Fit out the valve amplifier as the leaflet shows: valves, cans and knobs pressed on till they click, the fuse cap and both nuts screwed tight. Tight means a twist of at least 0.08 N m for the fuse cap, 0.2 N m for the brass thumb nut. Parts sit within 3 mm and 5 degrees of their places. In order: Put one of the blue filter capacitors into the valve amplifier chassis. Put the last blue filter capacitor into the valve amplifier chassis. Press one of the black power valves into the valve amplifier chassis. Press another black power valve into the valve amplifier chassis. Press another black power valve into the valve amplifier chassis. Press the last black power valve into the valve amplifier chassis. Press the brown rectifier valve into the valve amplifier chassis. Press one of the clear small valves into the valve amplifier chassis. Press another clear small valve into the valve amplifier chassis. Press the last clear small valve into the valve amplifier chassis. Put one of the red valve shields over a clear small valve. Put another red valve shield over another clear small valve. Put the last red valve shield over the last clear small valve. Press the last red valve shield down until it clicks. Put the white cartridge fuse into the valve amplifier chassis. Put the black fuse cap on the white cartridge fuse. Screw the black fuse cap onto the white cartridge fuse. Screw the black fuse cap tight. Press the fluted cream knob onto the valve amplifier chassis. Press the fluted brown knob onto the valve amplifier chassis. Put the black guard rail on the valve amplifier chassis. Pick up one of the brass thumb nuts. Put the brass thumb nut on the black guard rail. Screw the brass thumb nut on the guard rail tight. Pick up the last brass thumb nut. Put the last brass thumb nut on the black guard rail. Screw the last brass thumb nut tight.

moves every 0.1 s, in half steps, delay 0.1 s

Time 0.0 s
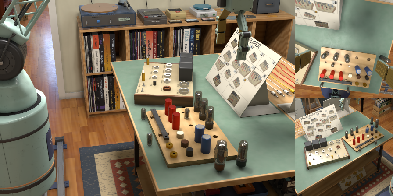C527 R578620591500600500521500402176e477477571

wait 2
R500498500e497504499
Re494508499
Re492514498
Re492518498
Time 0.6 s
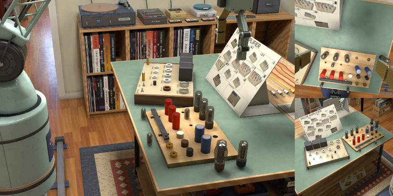C527 R578620591500600500521500402176e476479571

Re489522498
Re489524498
Re489528498
R500498500e486530497
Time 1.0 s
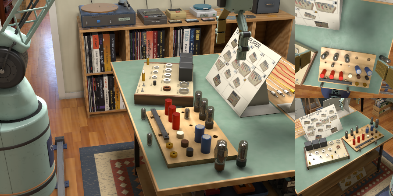C527 R578620591500600500521500402176e473484570

Re486534497
Re486534497
Re489534498
Re492534498
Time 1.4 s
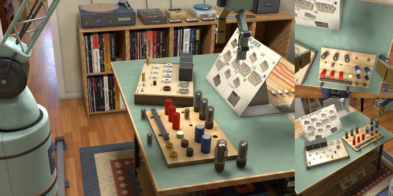C527 R578620591501600500521500402176e470491570

Re492534498
Re492534498
Re492534498
R500502500e494530499
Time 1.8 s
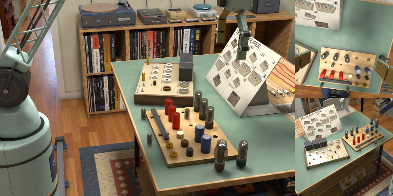C527 R578620591500600500521500402176e468498569

Re497524499
Re497520499
R500504500
Re500510500
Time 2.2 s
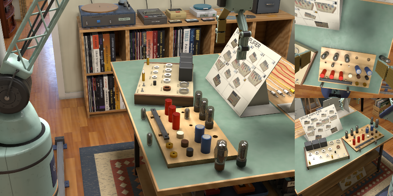C527 R578620591500600500521500402176e467502569

hold
hold
hold
R500500500
hold
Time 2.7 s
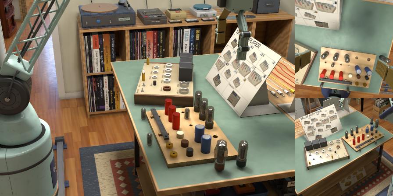C527 R578620591500600500521500402176e467502569

R499502498500500500460
R492506491500500500460
R485514481500496500460
R473526467500488500460
R464540457500480500460
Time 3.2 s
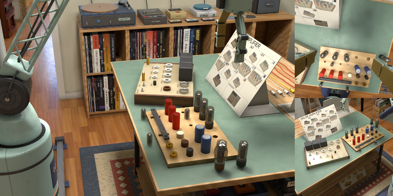C527 R576623588500600500524500403145e465501567

R457546449500472500460
R455550446500466500460
R454552444500464500460
R454552444498464501460
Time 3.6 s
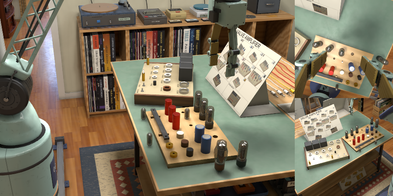C527 R567633577500600501545500411087e460498562

R454552444498464501467
R456554445498464501500
R455552446498464501500
R457554449498466501500
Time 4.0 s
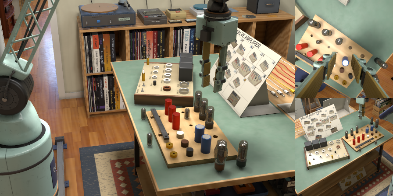C527 R558643566500600501565500424047e458497558

R461552452498472501500
R469546461497482499500
R479534476497492499500
R488522489
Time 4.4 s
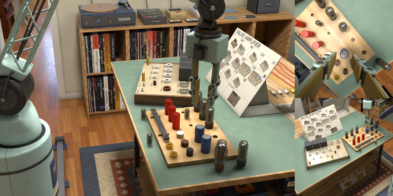C527 R550655556500600501579500439047e457496554

R495510496498500501500
hold
hold
R503510501
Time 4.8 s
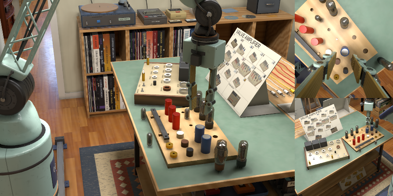C527 R548658555500600501580500440047e458496554

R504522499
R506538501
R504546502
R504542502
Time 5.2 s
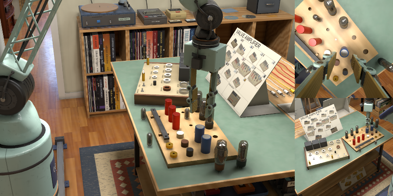C527 R549663555500600500580500440047e463499554

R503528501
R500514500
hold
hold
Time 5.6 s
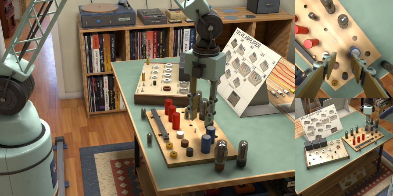C527 R549669555500600500580500440047e466501554

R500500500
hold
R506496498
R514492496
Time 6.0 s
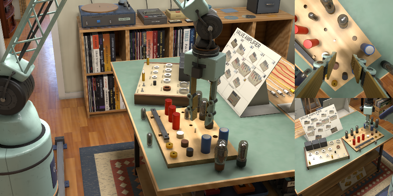C527 R549669555500600500580500440047e466501554

R529490490500498500500
R545492485
R551498483498498501500
R549504484500498500500
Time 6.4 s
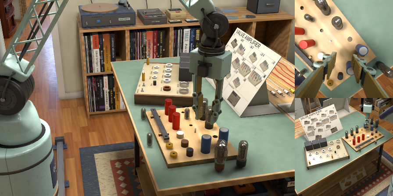C527 R557667552500600500581500441047e470504552

R534510490
R516512494
hold
R500502500
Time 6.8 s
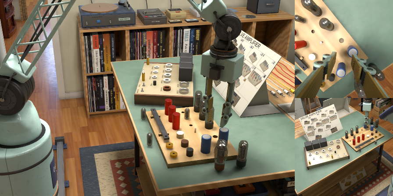C527 R563669551499600501581501442047e474507552

hold
hold
R507496500
R516490499
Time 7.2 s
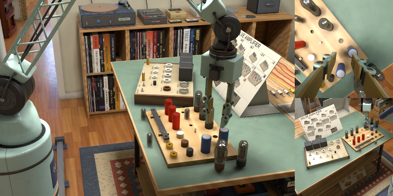C527 R563669551500600500581500442047e474506552

R528490496
R539494493
R530506495
R518514498
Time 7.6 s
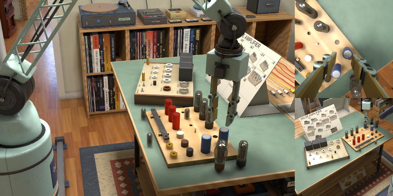C527 R569667550500600500581500442047e478509551

R504512499
R502504499499500498500
hold
hold
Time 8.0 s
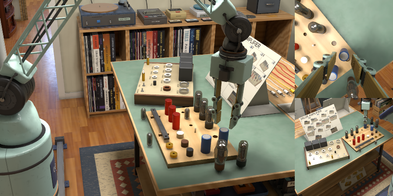C527 R570669549500600500581500442047e479510551

R498510501
R498522501
R500542500
R500552500
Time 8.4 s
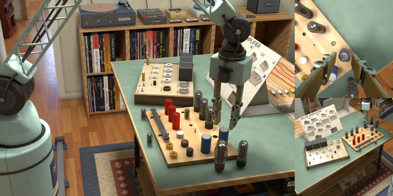C527 R570672549500600500581500442047e481511551

R500550500
R500536500
R500522500
R500518500500500500460
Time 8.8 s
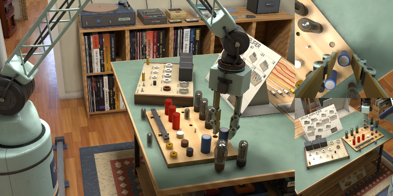C527 R570681549500600500581500442047e486515551

R500510500500500500460
R500504500499500498460
hold
R500498500500500500462
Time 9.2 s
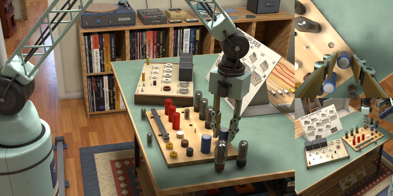C527 R570683549500600500581500442034e486516551

R500500500
hold
hold
hold
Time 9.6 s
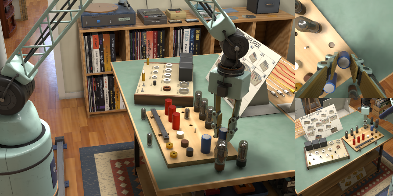C527 R570683549500600500581500442033e487516551

R500490500
R500476500
R498452504
R498434511
R495416525
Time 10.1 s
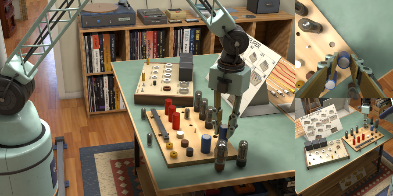C527 R570678550500600500581500442033e484513551

R492410542
R485418560
R481434577501498502500
R479452591501496502500
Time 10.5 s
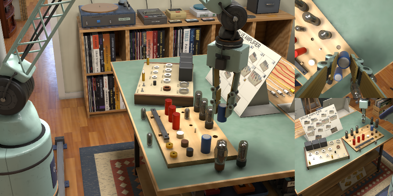C527 R568658560501600499581499442033e470504558

R477468599
R476482602
R476492605504496502500
R476498605504496502500
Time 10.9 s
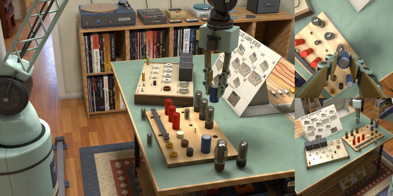C527 R563652581501600498582499443033e465501568

R476502605
R476504605503498501500
R474504606
R474504606503496501500
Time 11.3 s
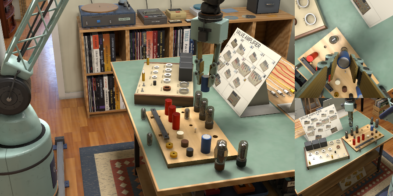C527 R558652601500600498583499445033e464502576

R476504605
R477506606
R476508605506498501500
R474510606
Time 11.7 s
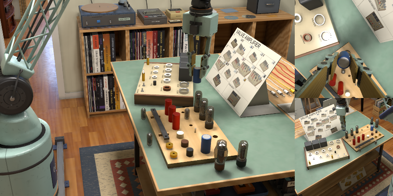C527 R553653624500600498584499446033e462503587

R476512605503496501500
R476518605503496501500
R476528598
R479536581
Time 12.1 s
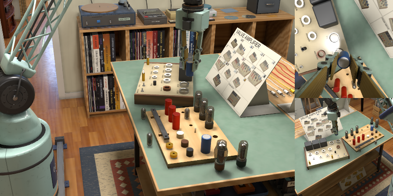C527 R547656649500600498585499448033e462508602

R485540560
R493538533
R499528513
R500514500
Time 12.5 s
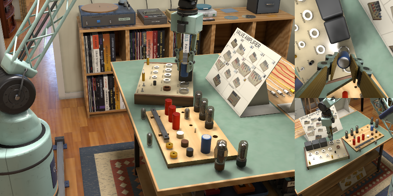C527 R544664660500600499585499448033e464511608

R499506498
hold
hold
R503510501
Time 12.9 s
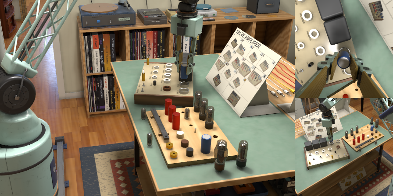C527 R544665660500600500585500448033e464511607

R504520502
R504530502
R501530502
R501526502
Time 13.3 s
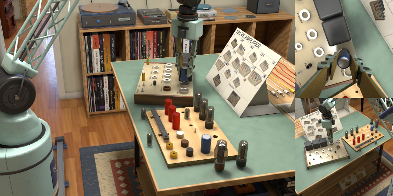C527 R545670660499600500585500448033e467514609

R500522500
R499518498
R500516500
R500516500
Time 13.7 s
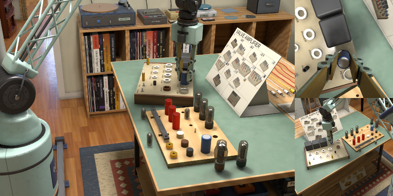C527 R545675660500600500585500448033e469515610

R500516500
R500522500
R500528500
R500528500
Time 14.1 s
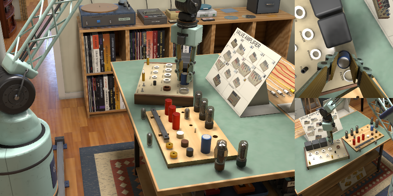C527 R545676660500600500585500448033e469516611

hold
hold
R500510500
R500498500
R500494500
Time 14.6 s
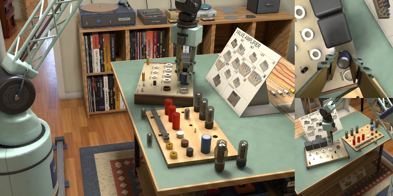C527 R545676660500600500585500448033e469516610

hold
hold
R500494500500500500510
hold
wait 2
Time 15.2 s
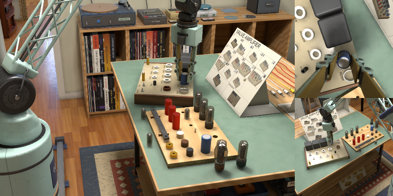C527 R545675660500600500585500448044e469515610

R500496500
R500484500
R500464500
R500444500
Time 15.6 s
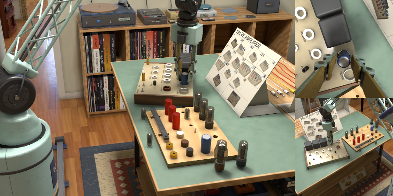C527 R545672660500600500585500448044e467514609

R499440488
R503450469
R505468439
R506478412
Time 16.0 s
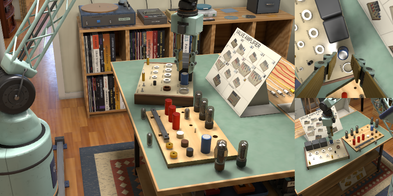C527 R545662657501600500586499448044e463509605

R507486395
R508490389
R507494387
R508498385
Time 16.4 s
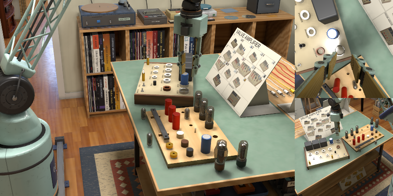C527 R546658634500600501586500448044e461503589

R510500385
R509500386496502501500
R506498386496502501503
R508500385
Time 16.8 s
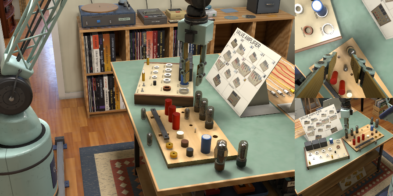C527 R548658609500600502585501448044e460500577

R509502386
R509502386
R509500386
R509500386496502501500
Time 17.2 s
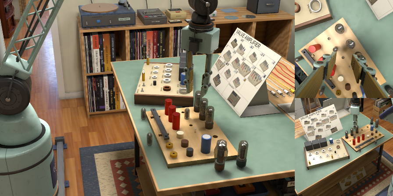C527 R549658588500600502585501448047e460499568

R507502387
R506506386
R508512385
R509516386
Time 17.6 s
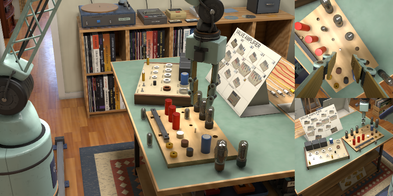C527 R551659560500600502585501447047e461498554

R507526399
R507536416
R505542442
R502536470
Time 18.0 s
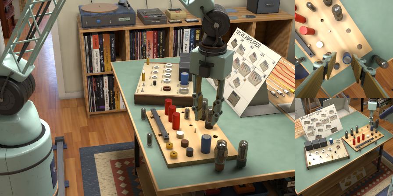C527 R552664542500600502585501447047e465501547

R500522493
R502510499
hold
R500500500
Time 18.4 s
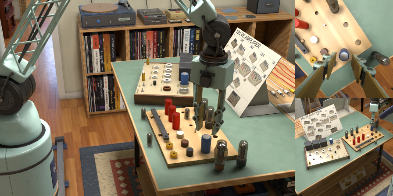C527 R553669538500600500585501447047e468503545

hold
R500506500
R500516500
R500532500
